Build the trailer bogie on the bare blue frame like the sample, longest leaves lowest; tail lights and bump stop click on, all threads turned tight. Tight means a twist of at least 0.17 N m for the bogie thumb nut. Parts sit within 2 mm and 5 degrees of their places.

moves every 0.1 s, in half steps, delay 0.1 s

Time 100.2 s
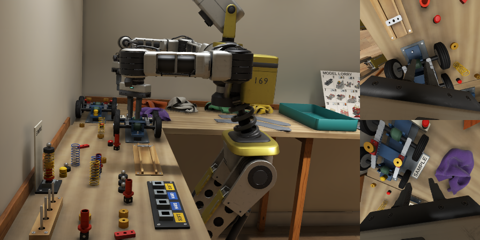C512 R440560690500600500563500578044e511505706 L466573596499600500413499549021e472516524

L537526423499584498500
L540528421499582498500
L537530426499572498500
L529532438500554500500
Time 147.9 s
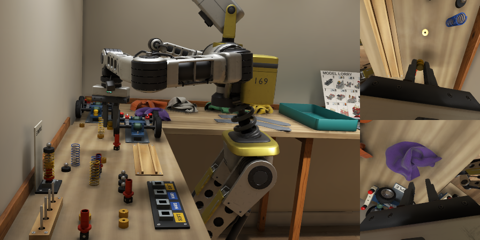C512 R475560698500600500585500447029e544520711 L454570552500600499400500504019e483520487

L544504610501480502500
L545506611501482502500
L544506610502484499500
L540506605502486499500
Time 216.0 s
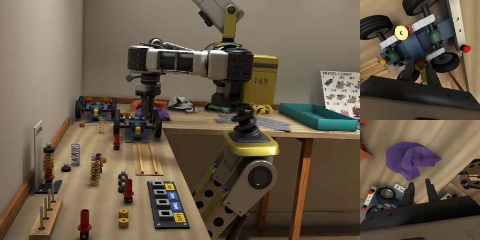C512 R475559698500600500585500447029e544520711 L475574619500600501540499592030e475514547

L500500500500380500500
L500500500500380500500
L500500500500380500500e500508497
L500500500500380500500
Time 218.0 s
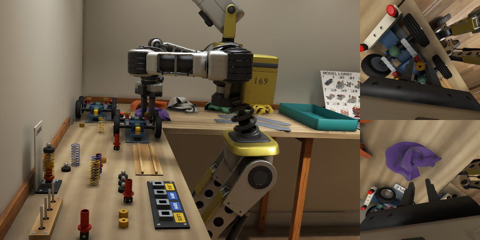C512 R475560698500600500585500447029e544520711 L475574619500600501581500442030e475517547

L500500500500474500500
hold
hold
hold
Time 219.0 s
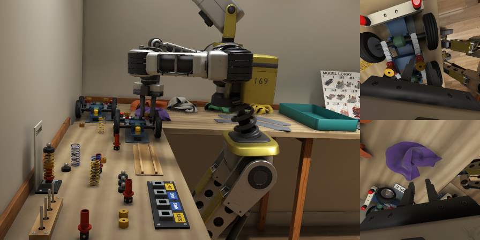C512 R475559698500600500585500447029e544520711 L475574619500600500595501469030e475517547

L500500500500600500500
L500500500500618500500
L500500500500620500500
L500500500500620500500
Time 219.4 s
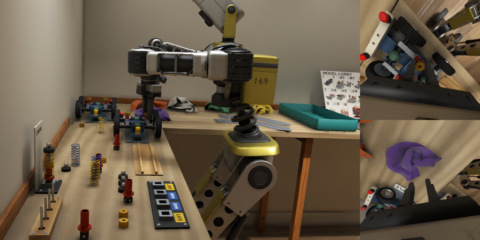C512 R475559698500600500585500447029e544520711 L476574619500600501553500415023e475517547

L500500500500620500500
L498500501500620500500
L498500501500620500500
L498500501501620502500
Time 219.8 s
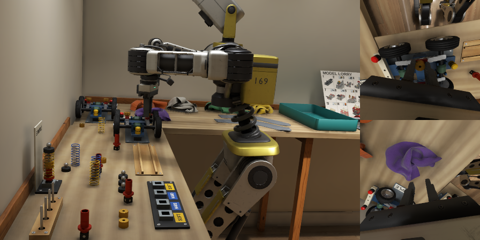C512 R475559698500600500585500447029e544520711 L476574619500600500467500406023e475516547

L498500501501620502500
L498500501500620500500
L498500501500620500500
L498500501501620502500
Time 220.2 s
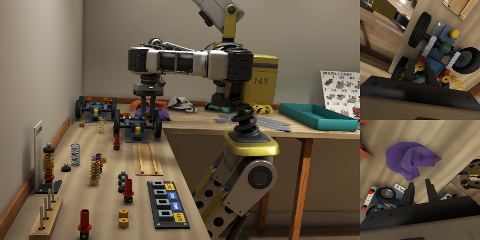C512 R475559698500600500585500447029e544520711 L476574619500600500402500478023e475515547

L498500501501620502500
L498500501500620500500
L500500500500620500500
L500500500500620500500
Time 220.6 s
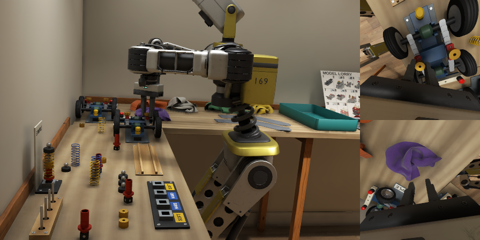C512 R475559698500600500585500447029e544520711 L476574619500600500422500563023e475515547

L500500500500620500500
L500500500500620500500
L500500500500620500500
L500500500500620500500
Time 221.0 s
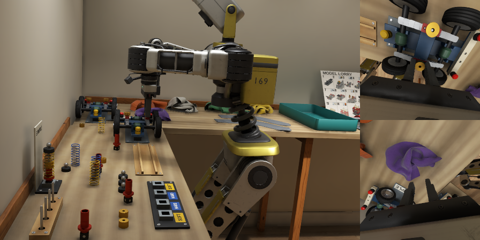C512 R475559698500600500585500447029e544520711 L476574619500600500490500599023e475514547

L500500500500618500500
L500500500500618500500
L500500500500620500500
L500500500500620500500
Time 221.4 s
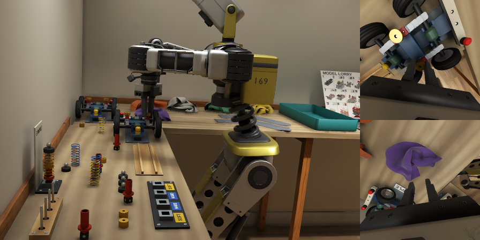C512 R475560698500600500585500447029e544520711 L476574619500600500578500562023e475514547

L500500500500612500500
L500500500500570500500
L500498500500526500500
hold
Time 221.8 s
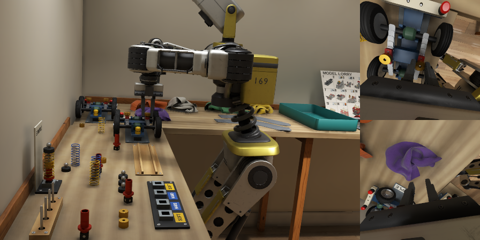C512 R475559698500600500585500447029e544520711 L476574619500600500599500514023e475514547

hold
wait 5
L500496500500452500510
L500496500500404500507
L500498500500386500500e500508497
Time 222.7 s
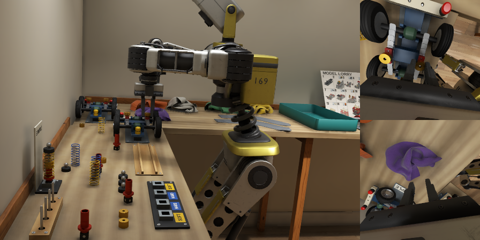C512 R475560698500600500585500447029e544520711 L476574619500600500593500536033e475514547

L500500500500386500500
L499502498500384500500
L500502500500384500500
L500500500500386500500
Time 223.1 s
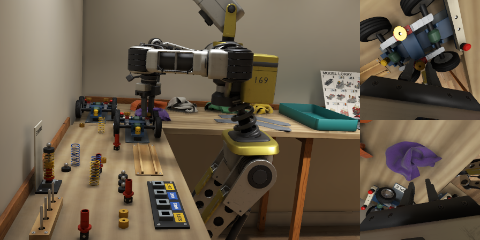C512 R475560698500600500585500447029e544520711 L475574619500600500543500590030e475515547

L500500500500386500500
L500500500500384500500
L502500499500384500500
L502500499502386499500
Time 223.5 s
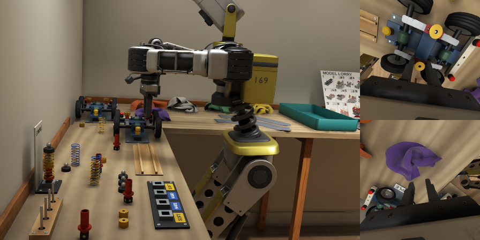C512 R475560698500600500585500447029e544520711 L475574619500600500459500591030e475515547

L500500500502386499500
L500500500500386500500
L501500502500384500500
L500500500500384500500
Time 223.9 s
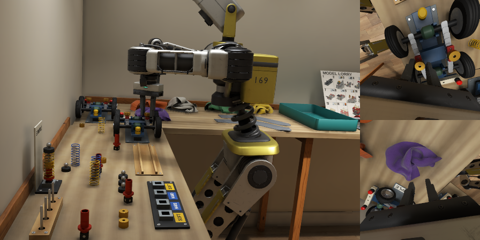C512 R475560698500600500585500447029e544520711 L476574619500600500402500518030e475515547

L500500500500386500500
L500500500500386500500
L500500500500386500500
L500500500500384500500
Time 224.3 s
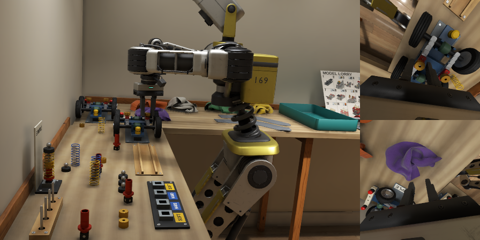C512 R475560698500600500585500447029e544520711 L476574619500600501422500437030e475515547

L500500500500392500500
L500500500500434500500
L500500500500476500500
hold
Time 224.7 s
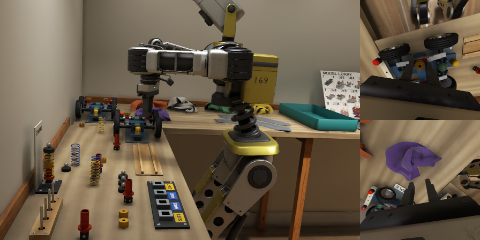C512 R475559698500600500585500447029e544520711 L476574619500600501473500404030e475515547

hold
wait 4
L500502500
hold
hold
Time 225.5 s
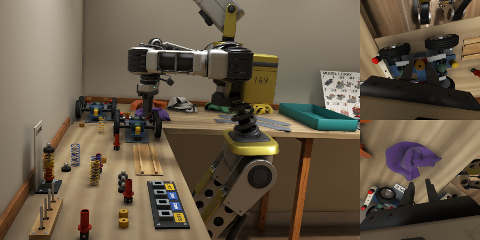C512 R475559698500600500585500447029e544520711 L476574619500600501474500404030e475515547

hold
L500500500500546500470
L500500500500592500500
L500500500500608500500
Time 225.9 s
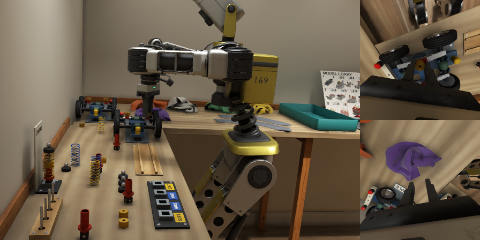C512 R475559698500600500585500447029e544520711 L476574619500600501443501418023e475515547

L500500500500610500500
L500498500500610500500
L500498500498610501500
L500498500498610501500
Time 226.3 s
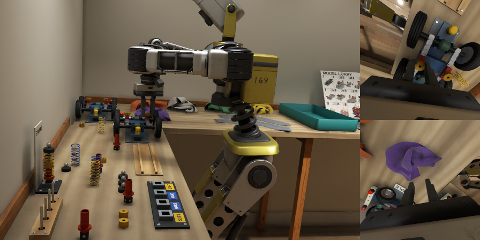C512 R475560698500600500585500447029e544520711 L476574619500600501403500475023e475515547

L500498500500610500500
L500498500500610500500
L500498500500610500500
L500498500500610500500
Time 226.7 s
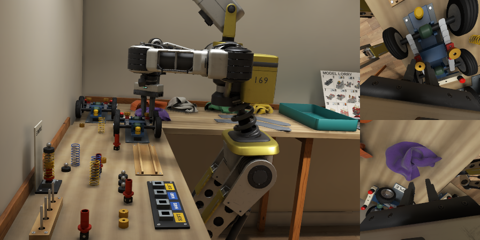C512 R475560698500600500585500447029e544520711 L476574619500600500416500554023e475514547

L500498500500610500500
L500498500500610500500e500504500
L500498500500610500500
L500498500500612500500
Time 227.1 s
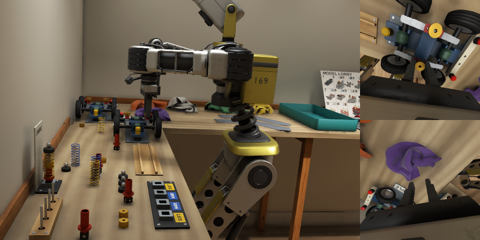C512 R475560698500600500585500447029e544520711 L476574619500600500482500598023e475514547

L500498500500614500500
L500500500500612500500
L500500500500604500500
L500500500500566500500
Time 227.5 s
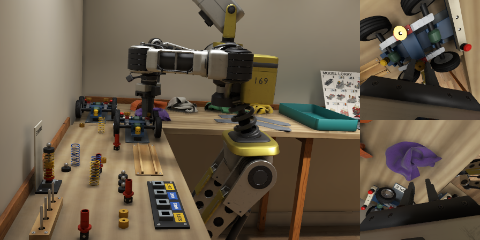C512 R475559698500600500585500447029e544520711 L476574619500600500560500580024e475514547

L500500500500526500500
hold
hold
L500500500500500500511
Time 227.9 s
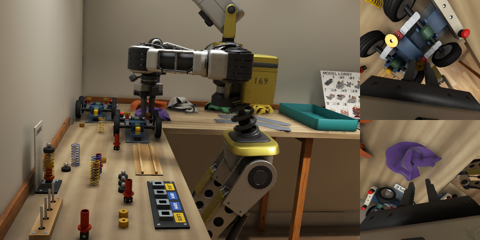C512 R475559698500600500585500447029e544520711 L476574619500600500574500567023e475514547

hold
hold
hold
L500498500
L500482500
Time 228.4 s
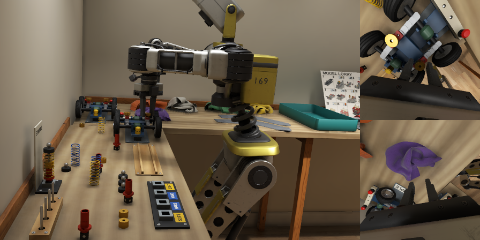C512 R475560698500600500585500447029e544520711 L476574619500600500574500567034e475514547

L502462499
L512444492
L525434489500500500536
L537424484
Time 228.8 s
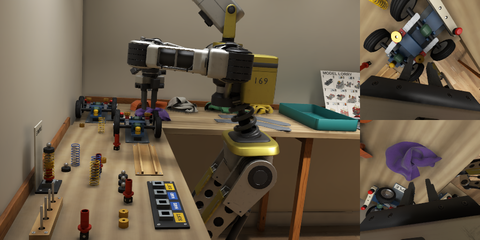C512 R475560698500600500585500447029e544520711 L477565618500600500574500567034e474510546

L541422480
L541428480
L534440484
L525454489
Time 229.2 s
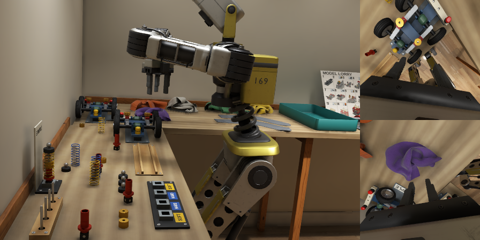C512 R475559698500600500585500447029e544520711 L486549614500600501574500567070e475502544

L519466492e505472496
L509482495e505474496
L503496497e503482497
L500502500e502492499
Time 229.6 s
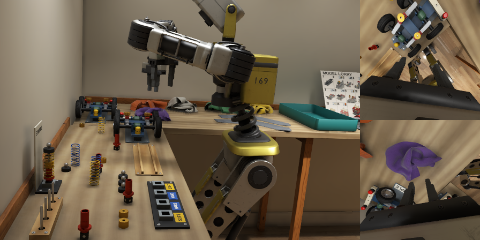C512 R475559698500600500585500447029e544520711 L489543613500600500574500567070e475496542

hold
hold
hold
hold
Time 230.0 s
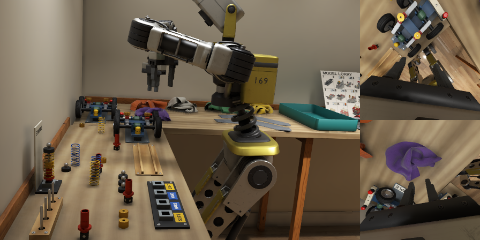C512 R475560698500600500585500447029e544520711 L489543613500600500574500567070e476495542

hold
hold
hold
hold
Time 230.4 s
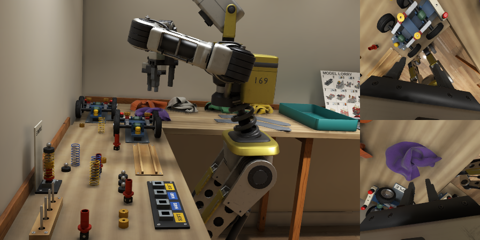C512 R475559698500600500585500447029e544520711 L489543613500600500574500567070e476495542

done
